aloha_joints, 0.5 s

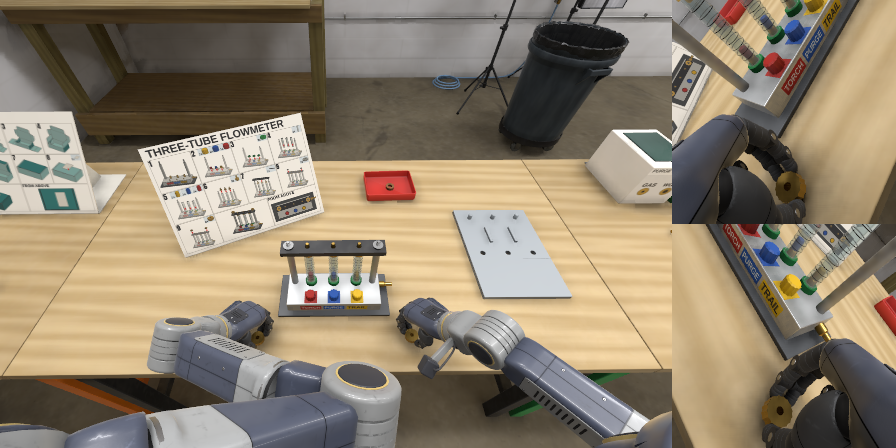R joints 92 47 -126 109 32 -42 8, 375 -174 18, 0 0 -100, 84 54 0, 23, tips 15 26 125, 24 64 126, 6 64 125, -10 40 66, -21 39 59. L joints -65 55 130 110 -4 -81 -106, 369 175 18, 0 0 -100, -85 52 0, 24, tips 15 -27 125, 24 -66 125, 7 -65 125, -10 -40 66, -21 -39 59. Torso joints 640. Base. Head 0 49. Camera 111 -2 698, 66 0 -75, 0 -100 0
[-1.129, 0.954, 2.261, 1.926, -0.069, -1.421, -1.858, 0.25, 0.015, -0.027, 0.125, 0.024, -0.066, 0.125, 0.007, -0.065, 0.125, -0.010, -0.040, 0.066, -0.021, -0.039, 0.059, 1.601, 0.825, -2.204, 1.908, 0.567, -0.740, 0.132, 0.24, 0.015, 0.026, 0.125, 0.024, 0.064, 0.126, 0.006, 0.064, 0.125, -0.010, 0.040, 0.066, -0.021, 0.039, 0.059, 0.640, 0.000, 0.000, 0.000, -0.002, 0.849]

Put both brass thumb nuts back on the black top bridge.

[-1.113, 1.060, 2.108, 2.071, -0.217, -1.512, -1.751, 0.07, 0.016, -0.042, 0.120, 0.023, -0.058, 0.123, 0.006, -0.059, 0.123, -0.010, -0.040, 0.060, -0.020, -0.040, 0.054, 1.522, 0.858, -2.026, 2.056, 0.623, -0.946, 0.205, 0.07, 0.016, 0.044, 0.120, 0.022, 0.055, 0.123, 0.006, 0.057, 0.123, -0.010, 0.040, 0.060, -0.020, 0.040, 0.055, 0.640, 0.000, 0.000, 0.000, -0.003, 0.848]
